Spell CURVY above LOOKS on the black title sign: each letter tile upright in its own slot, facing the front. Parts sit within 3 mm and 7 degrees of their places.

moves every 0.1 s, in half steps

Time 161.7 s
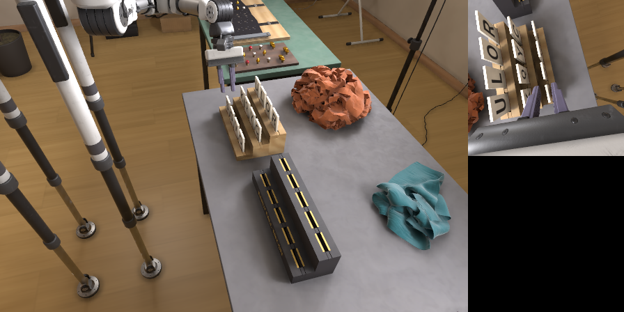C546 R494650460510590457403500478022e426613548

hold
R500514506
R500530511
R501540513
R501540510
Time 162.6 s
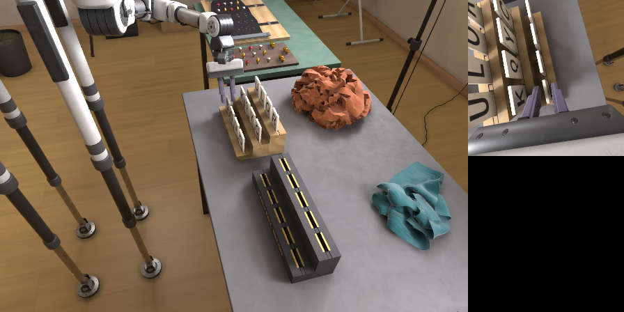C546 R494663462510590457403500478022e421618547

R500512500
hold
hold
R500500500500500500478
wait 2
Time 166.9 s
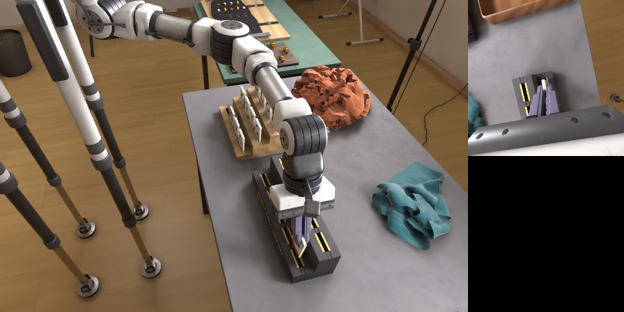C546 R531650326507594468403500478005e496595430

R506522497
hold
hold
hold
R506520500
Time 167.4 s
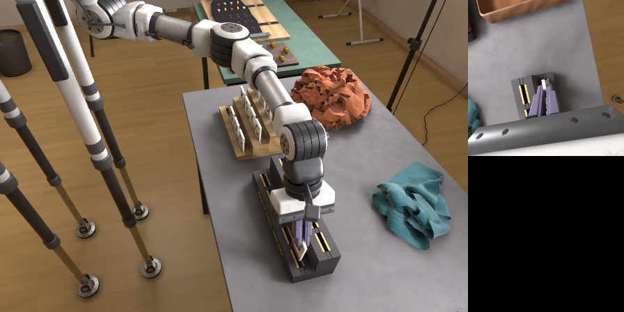C546 R531652326507594468403500478005e495596429

R509536498
R506538495
R505526493
R503516497494500497500
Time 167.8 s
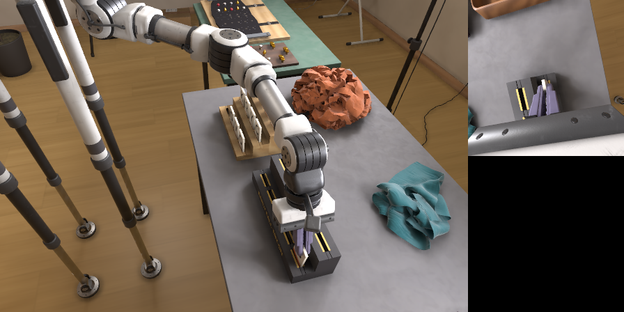C546 R533658325507594468403500478005e494599427

R500514503489500497500
R498516507483500497500
R498520510483500497500
R498514507487500498500
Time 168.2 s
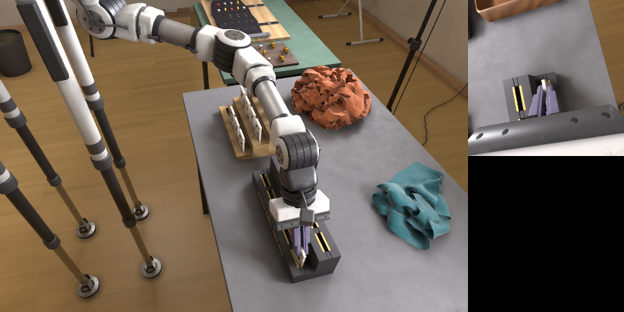C546 R533661326510590458403500477005e497603435

hold
hold
hold
R500502500503500500512
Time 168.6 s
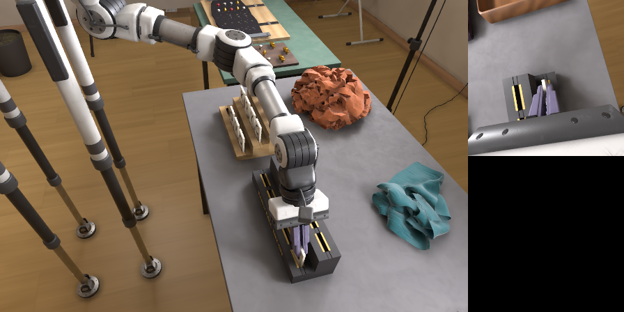C546 R533661326510590457403500477005e497604437

hold
R500502500500500500500
hold
hold
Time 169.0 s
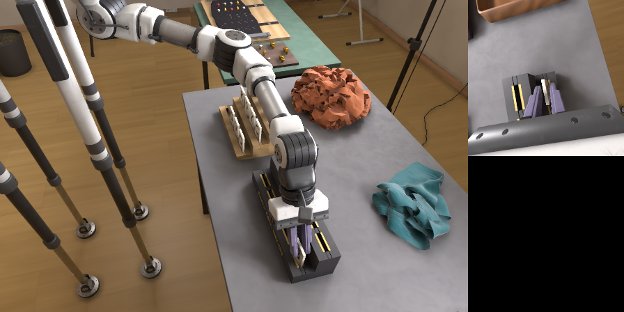C546 R533662326510590457403500477017e497604437

hold
R499490499
R500474500e501494501
R498452510
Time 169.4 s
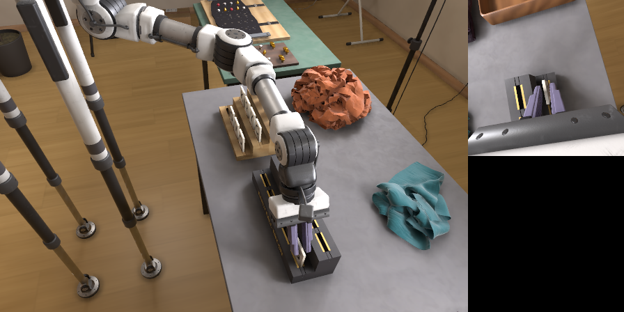C546 R533658326510590457403500477017e497603437

R495434530
R489432556500500500505
R484444586
R480466605
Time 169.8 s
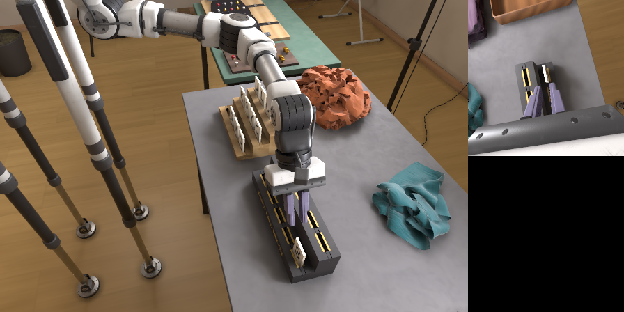C546 R530647336510590457403500477017e501598449

R480480614
R479490615
R479492615
R477492617
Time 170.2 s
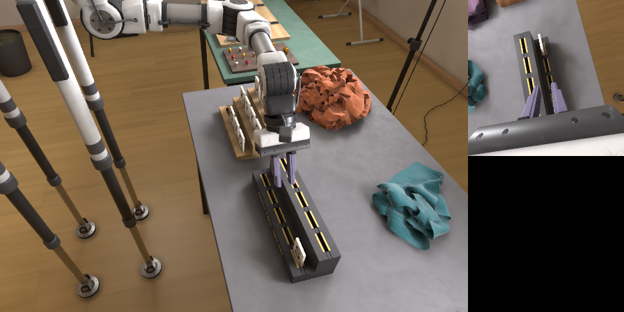C546 R526643362511589456403501477022e501598473

R477492617e477510608
R477492617
R479492615
R479492615
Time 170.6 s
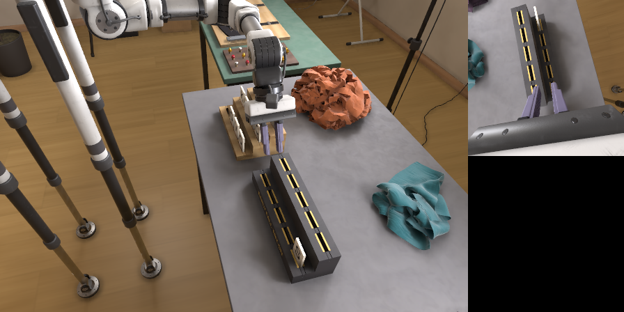C546 R521641385511589457403501477022e495599495

R479492615
R479492615
R479492615
R479492615
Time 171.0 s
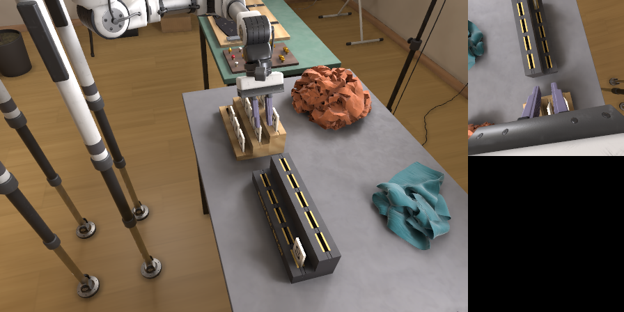C546 R517640406511589457403501477022e483600516

R479492615501500504500e422512586
R479492615
R479492615
R479494615
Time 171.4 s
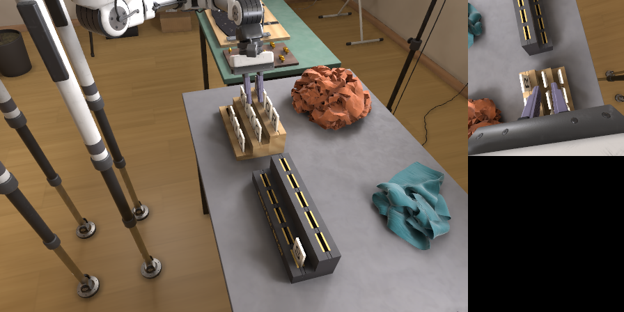C546 R512638432510590457403500477022e466602533

R477494614
R477500614
R480508614500500500500
R482520604e405526533
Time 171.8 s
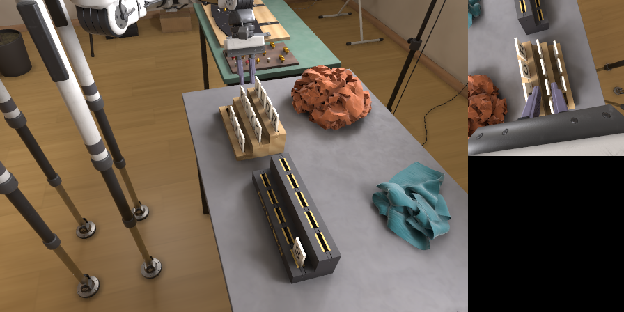C546 R508639455510590457403500477022e445604545

R484534586e419534521
R489542556e444528511
R495542527e470520503
R498530507
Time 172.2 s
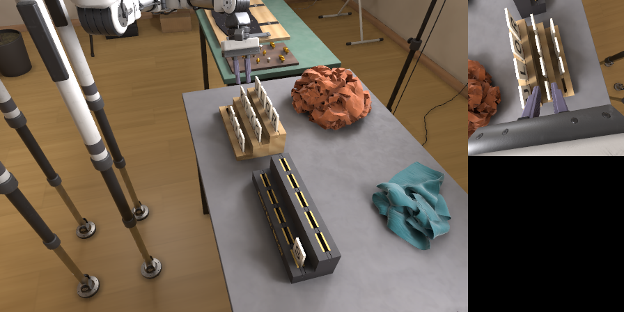C546 R506645465510590457403500477022e433610548

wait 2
R500500500
hold
R500502500
R500512500
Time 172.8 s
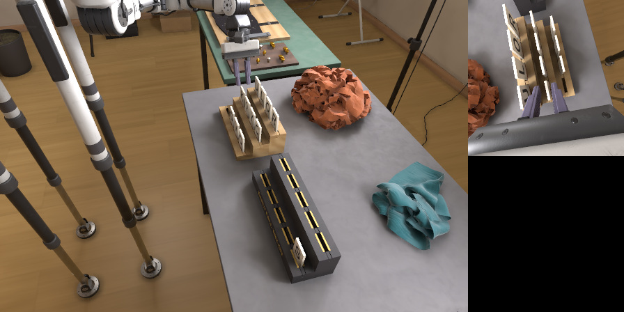C546 R506647465510590457403500477022e433610547

R500526503
R500536503
R500540500
R500534500
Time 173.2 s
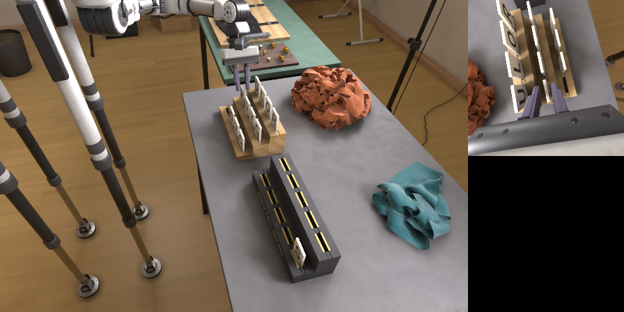C546 R506654465510590457403500477022e431613547

R500524500
R500512500
hold
hold
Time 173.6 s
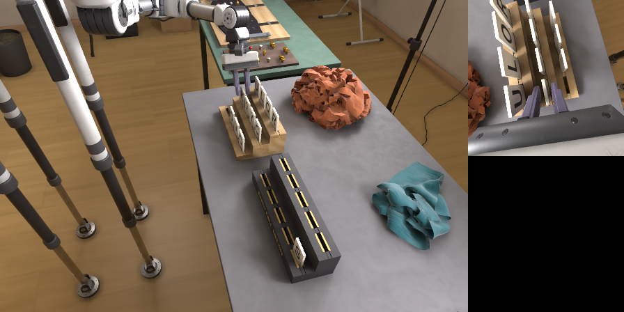C546 R506657465510590457403500477022e431615547

R500500500500500500478
hold
hold
hold
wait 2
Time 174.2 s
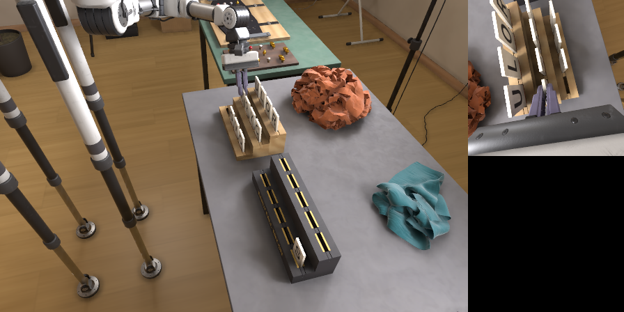C546 R506657465510590457403500477005e431615547

hold
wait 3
R500482500
R500462500
R500436500
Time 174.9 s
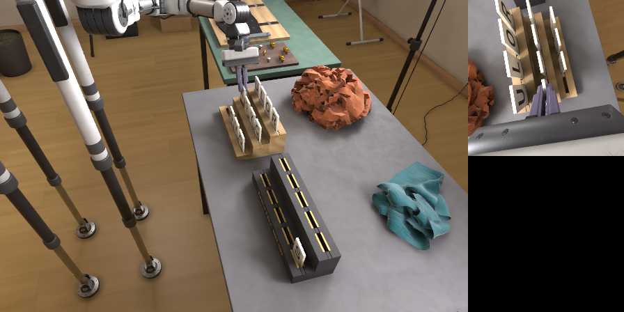C546 R506652465510590457403500477004e431613547

R501418499
R503416489
R505428470
R511454438501500501500
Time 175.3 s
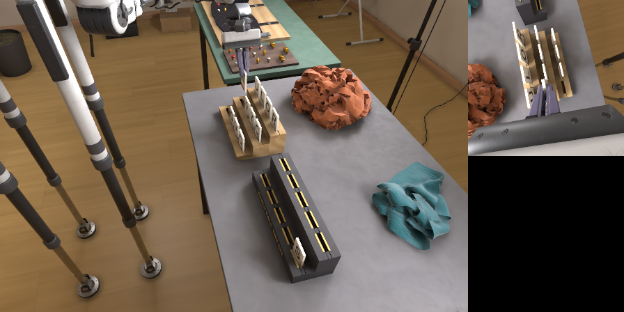C546 R507637461510590457403500477004e436605548

R516474409503500500500e592478470
R521492390503500500500e605480460
R523502386503500500500e607480450
R521508388503500500500e604480442
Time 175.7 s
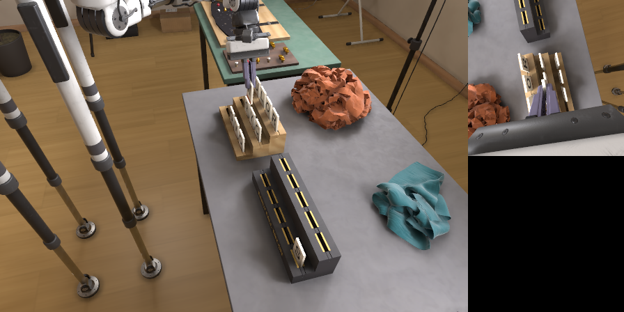C546 R511635440509591459403500477004e456600540

R520508386503500500500e603482429
R520510386503500500500e598490423
R523508386503500500500
R521508388
